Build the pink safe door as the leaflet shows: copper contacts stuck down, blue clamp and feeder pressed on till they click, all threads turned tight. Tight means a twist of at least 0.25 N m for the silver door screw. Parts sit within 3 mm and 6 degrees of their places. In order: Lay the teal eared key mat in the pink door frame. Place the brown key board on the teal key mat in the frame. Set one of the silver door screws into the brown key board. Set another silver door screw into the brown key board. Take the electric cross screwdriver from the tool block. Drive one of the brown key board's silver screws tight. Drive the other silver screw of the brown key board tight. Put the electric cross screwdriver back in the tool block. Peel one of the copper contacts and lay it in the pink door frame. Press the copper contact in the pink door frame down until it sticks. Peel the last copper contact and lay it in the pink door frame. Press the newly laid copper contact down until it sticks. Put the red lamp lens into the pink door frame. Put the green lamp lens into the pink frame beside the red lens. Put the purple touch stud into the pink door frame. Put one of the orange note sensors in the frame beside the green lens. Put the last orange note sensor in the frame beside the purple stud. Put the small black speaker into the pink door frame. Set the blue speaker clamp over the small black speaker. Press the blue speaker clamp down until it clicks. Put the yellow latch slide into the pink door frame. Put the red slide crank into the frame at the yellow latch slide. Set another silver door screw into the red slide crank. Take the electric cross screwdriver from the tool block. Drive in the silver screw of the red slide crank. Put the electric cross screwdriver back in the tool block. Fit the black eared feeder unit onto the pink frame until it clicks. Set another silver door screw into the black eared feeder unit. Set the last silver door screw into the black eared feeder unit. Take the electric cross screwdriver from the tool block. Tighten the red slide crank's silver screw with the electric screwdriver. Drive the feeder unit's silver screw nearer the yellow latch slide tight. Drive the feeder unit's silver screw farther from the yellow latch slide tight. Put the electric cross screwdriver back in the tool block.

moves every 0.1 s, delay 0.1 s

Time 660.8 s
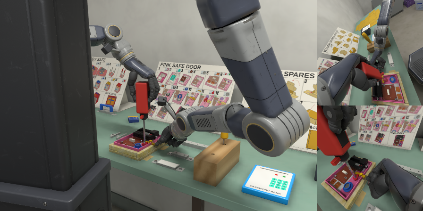C516 R500604476438574526539500592000t521544581i518548625m506544575r490540566l478539560e555549369 L487562478499600497403500526035t515478624i520428625m504428626r488429622l472416610e393511458

hold
hold
hold
hold
hold
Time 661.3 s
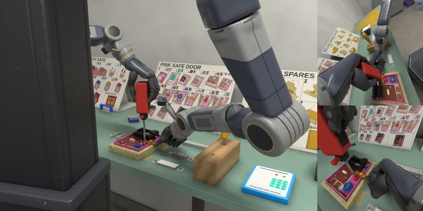C516 R500604476438574526539500592000t521544581i518548625m506544575r490540566l478539560e555549369 L487562478499600497403500526035t515478624i520428625m504428626r488429622l472416610e393511458

hold
hold
hold
hold
hold
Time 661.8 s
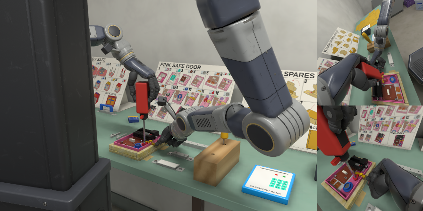C516 R500604476438574526539500592000t521544581i518548625m506544575r490540566l478539560e555549369 L487562478499600497403500526035t515478624i520428625m504428626r488429622l472416610e393511458

hold
hold
hold
hold
hold
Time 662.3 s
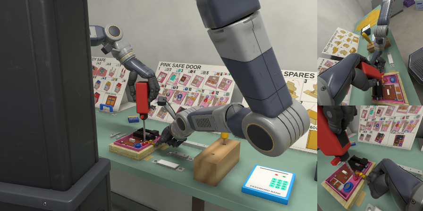C516 R500604476438574526539500592000t521544581i518548625m506544575r490540566l478539560e555549369 L487562478499600497403500526035t515478624i520428625m504428626r488429622l472416610e393511458

hold
hold
hold
Li500525492m500515494r500507498
hold
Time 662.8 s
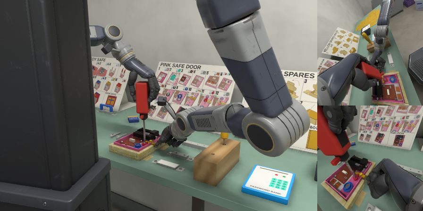C516 R500604476438574526539500592000t521544581i518548625m506544575r490540566l478539560e555549369 L487562478499600497403500526035t515478624i521428625m504428625r488429622l472416610e393511458

hold
hold
hold
hold
hold
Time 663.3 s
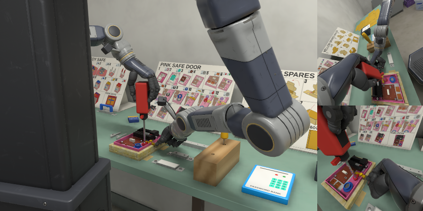C516 R500604476438574526539500592000t521544581i518548625m506544575r490540566l478539560e555549369 L487563478499600497403500526035t515478624i521428625m503428625r487429622l472416610e393511458

hold
hold
hold
hold
hold
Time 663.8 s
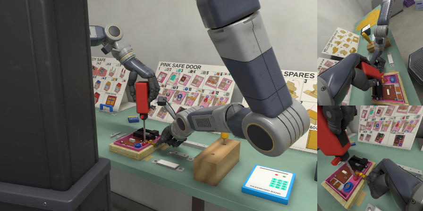C516 R500604476438574526539500592000t521544581i518548625m506544575r490540566l478539560e555549369 L487563478499600497403500526035t515478624i521428625m503428625r487429622l472416610e393511458

hold
hold
hold
hold
hold
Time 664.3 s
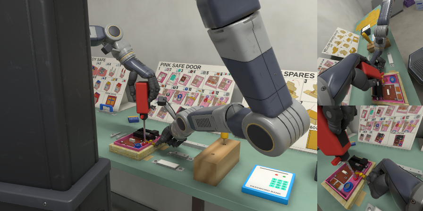C516 R500604476438574526539500592000t521544581i518548625m506544575r490540566l478539560e555549369 L487563478499600497403500526035t515478624i521428625m503428625r487429622l472416610e393511458

hold
hold
hold
hold
hold
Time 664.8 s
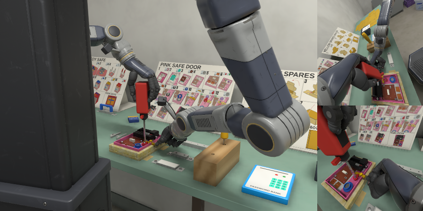C516 R500604476438574526539500592000t521544581i518548625m506544575r490540566l478539560e555549369 L487563478499600497403500526035t515478624i521428625m503428625r487429622l472416610e393511458

hold
hold
hold
hold
hold
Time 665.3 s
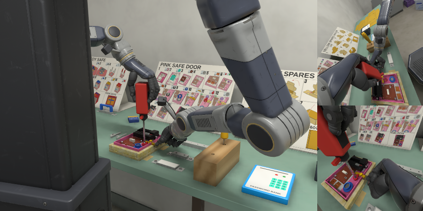C516 R500604476438574526539500592000t521544581i518548625m506544575r490540566l478539560e555549369 L487563478499600497403499526035t515478624i521428625m503428625r487429622l472416610e393511458

hold
L500499498500497500500
L500499498500494500500
L500499499500491499500
L501499499501489499500e494498498
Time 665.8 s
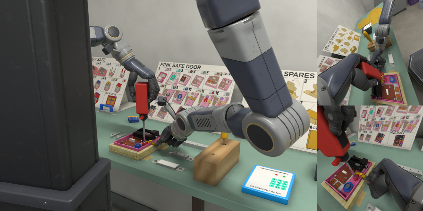C516 R500604476438574526539500592000t521544581i518548625m506544575r490540566l478539560e555549369 L487563478499600497402499518035t515478624i521428625m503428625r487429622l472416610e392512457

L501500498500489500500
L500500499500489500500
L500500499500488500500
L501500499500488500500
L500500499500488500500
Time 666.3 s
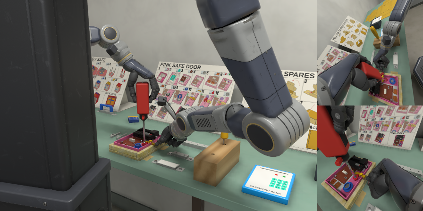C516 R500604476438574526539500592000t521544581i518548625m506544575r490540566l478539560e555549369 L487563478499600497400499494035t515478624i521428625m503428625r487429622l472416610e389511456

L500500499500489499500
L500500498500489500500
L501499499500488500500e498498500
L501499499501488500500
L500499499501489500500
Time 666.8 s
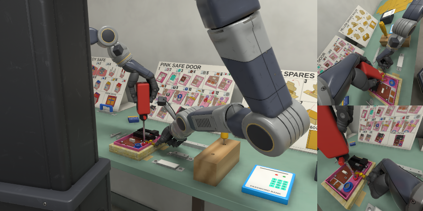C516 R500604476438574526539500592000t521544581i518548625m506544575r490540566l478539560e555549369 L488563478500600497403499474035t515478624i521428625m503428625r487429622l472416610e387511455

L500499499500492500500
L500499499500496500500
L500499499500498500500
hold
hold
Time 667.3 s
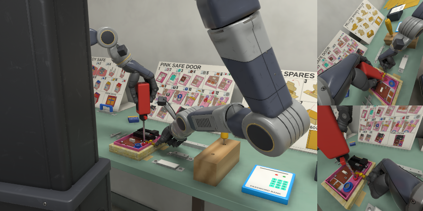C516 R500604476438574526539500592000t521544581i518548625m506544575r490540566l478539560e555549369 L488563478500600497406499466035t515478624i521428625m503428625r487429622l472416610e387512454

L500500498500498500500
L501500498500495500500
L500501499501492500500
L500501499501490500500
L500501499500490500500
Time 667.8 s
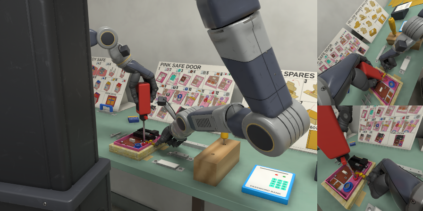C516 R500604476438574526539500592000t521544581i518548625m506544575r490540566l478539560e555549369 L488563478500600498410499456035t513479624i521428625m503428625r487429622l472416610e387514453

L500501500500490500500
L500501500500489500500
L500501500500489500500t508457482i499523493m501515495r501507499e504505499
L500501500500489500500
L500501499500489500500
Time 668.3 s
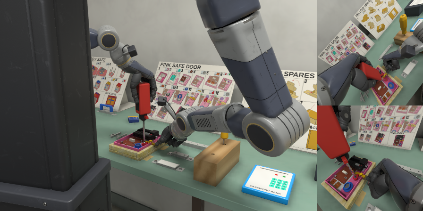C516 R500604476438574526539500592000t521544581i518548625m506544575r490540566l478539560e555549369 L488563478501600497420499440035t513479624i521429626m504428625r487429622l472416610e389517452

L500501499500489500500
L500501499500490501500
L500501499500490501500
L500501499500490500500
L500501499500490500500
